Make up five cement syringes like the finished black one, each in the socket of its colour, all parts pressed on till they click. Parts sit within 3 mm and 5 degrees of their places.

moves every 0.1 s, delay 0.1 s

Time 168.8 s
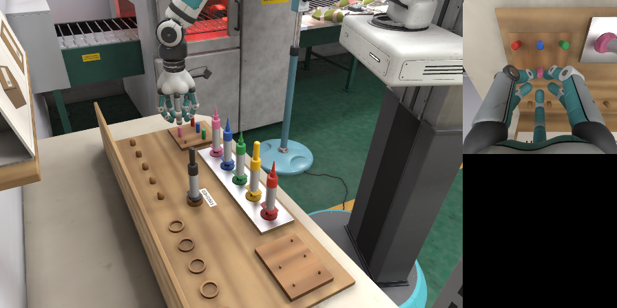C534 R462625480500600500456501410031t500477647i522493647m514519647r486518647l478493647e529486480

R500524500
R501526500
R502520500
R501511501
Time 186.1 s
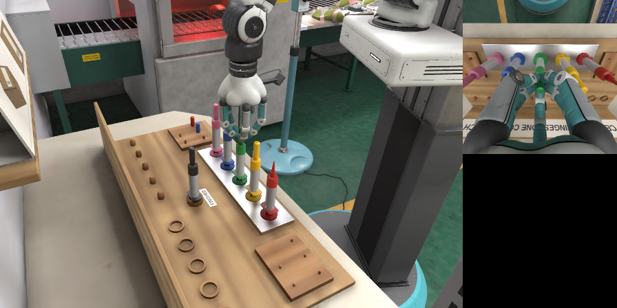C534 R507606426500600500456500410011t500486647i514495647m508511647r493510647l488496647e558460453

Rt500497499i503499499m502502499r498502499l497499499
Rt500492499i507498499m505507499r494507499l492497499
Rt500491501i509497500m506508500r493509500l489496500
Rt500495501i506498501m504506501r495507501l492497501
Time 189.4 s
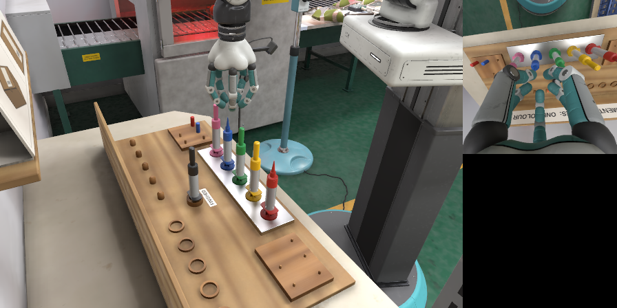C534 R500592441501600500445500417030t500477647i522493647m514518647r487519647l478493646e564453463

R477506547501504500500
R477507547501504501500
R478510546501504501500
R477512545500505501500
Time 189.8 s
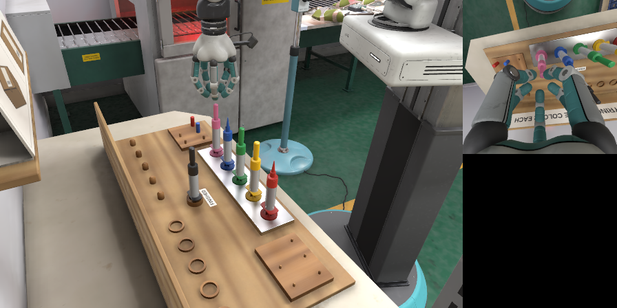C534 R489595461500600500440500420030t500477647i522493647m514518647r487519647l478493646e557456471

R477515544500505500500
R478517544500504500500
R479521543501504501500
R481524540501504501500
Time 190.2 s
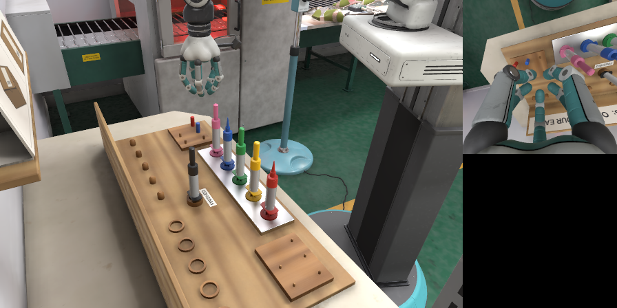C534 R479602480501600499435500424030t500477647i522493647m514518647r487519647l478493646e548462479

R482530536501504501500
R484534532500504500500
R489536523500503500500
R494533515
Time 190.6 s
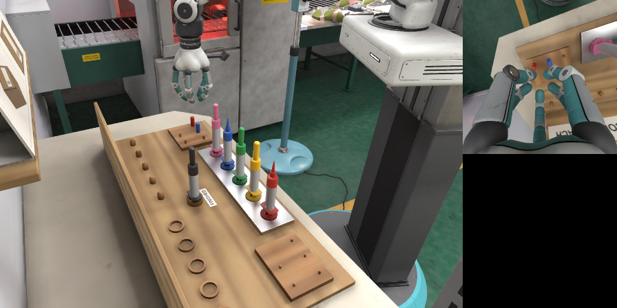C534 R471616495501600499431500428030t500477647i522493647m514518647r487519647l478493646e538474486

R498524507
R500514502
R500506500
hold
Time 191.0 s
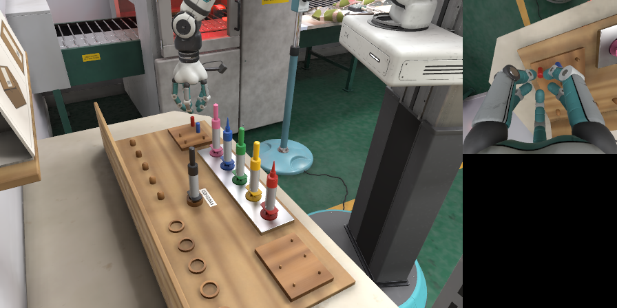C534 R470625497501600500430500428030t500477647i522493647m514518647r487519647l478493646e532482489

hold
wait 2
R501507500
R500515499
R500523499
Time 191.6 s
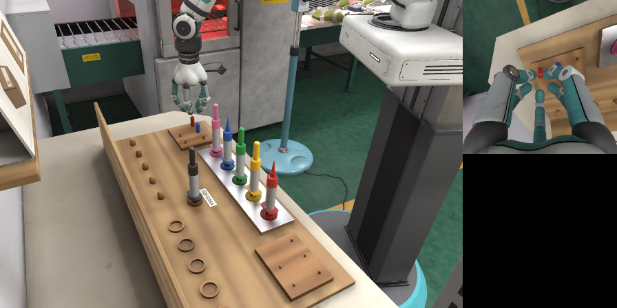C534 R470626497500600500430500428030t500477647i522493647m514518647r487519647l478493646e532483489

R500525500500500501500
R500519501
R501510501
R501504500
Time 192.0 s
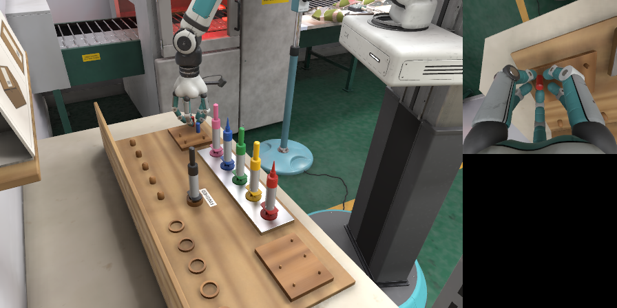C534 R469636497500600500430500428030t500477647i522493647m514518647r487519647l478493646e528490489

hold
R501499500
hold
Rt500502500i498501500m498498500r501498500l501500500
Rt500505500i495502500m496496500r503496500l504501500
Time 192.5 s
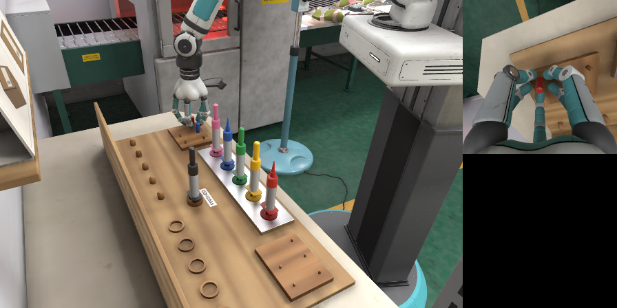C534 R470637497500600500430500428030t500477647i522493647m514518647r487519647l478493646e527491489

R501500501t500505500i495502500m496495500
Rt500505500i494502500m496495500r503495500l505502500
R501501500t500505500i494502500m496495500r503495500l505502500
Rt500505500i494502499m496495499r504495499l505502500
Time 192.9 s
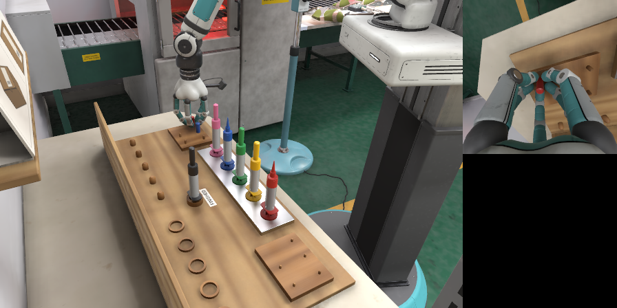C534 R470638497500600500430500428018t500483647i517495647m510513647r490514647l482494647e527491489

Rt500505500i494502499m496495499r504495499l505502500
Rt500505500i494502500m496495500r504495500l505502500
Rt500500499m500499500r501500500l505502500
R501499501t500504497i496501497m497495496r503496497l504501497
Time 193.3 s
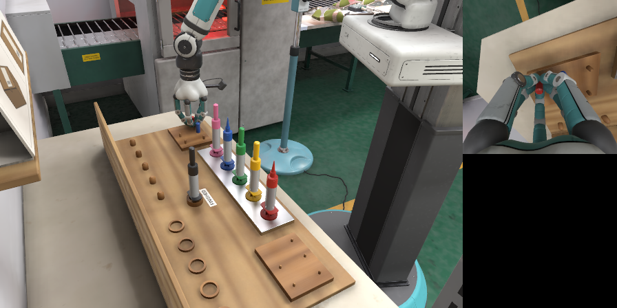C534 R470638497500600500430500428010t500487648i512496648m507510648r492511648l486496648e527491489

R501498501t500509495i489504492m493489492r507490492l511503493
R501495501t500513492i483506487m489484487r511485488l517505488
R501490500t500514493i482506488m489484488r511484488l518505489
R501482500l517505489
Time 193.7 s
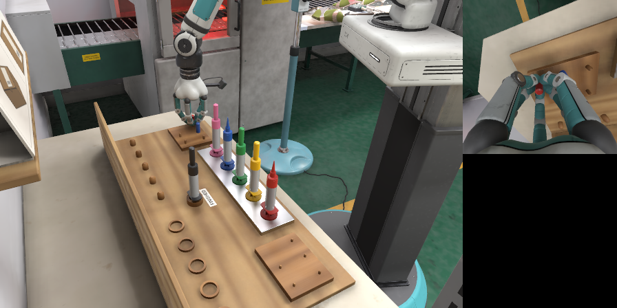C534 R470637497500600500430500428007t500488646i511497646m506509646r493510646l488496646e527490489

R502472498t500513493i483505489
R504461494500499500500
R507454489500498500500
R510453482500497500500
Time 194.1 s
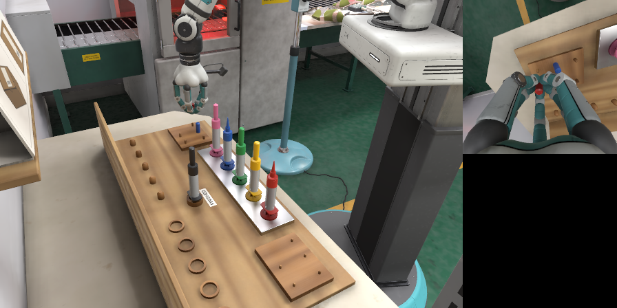C534 R471623495499600500431500428007t500488647i510496646m506509646r493510646l488496646e532482488

R514455475500496499500
R517460469500496499500
R519465466500496500500
R521470463500496500500
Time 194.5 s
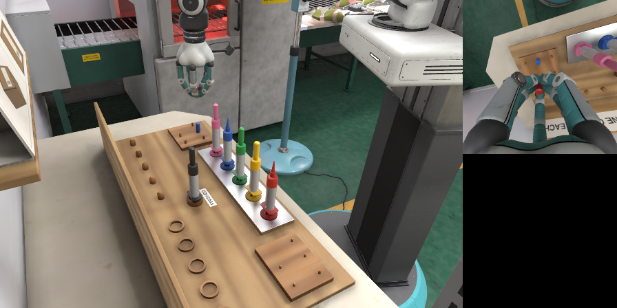C534 R477605484500600500435500424007t500488647i510496646m506509646r493510646l488496646e543467482

R523474460500496499500
R523478458499496499500
R523480457499495500500
R524483456499496500500
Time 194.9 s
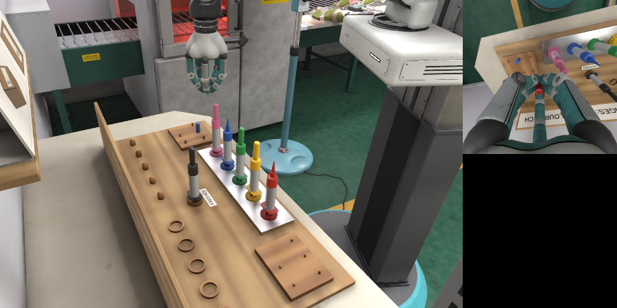C534 R486595466500600500440500420007t500488647i510496646m506509646r493509646l488496646e554458474

R525486456500496500500
R526489456500496499500t500513492i484507489r510485489
R526491455499496499500
R525493455499496500500
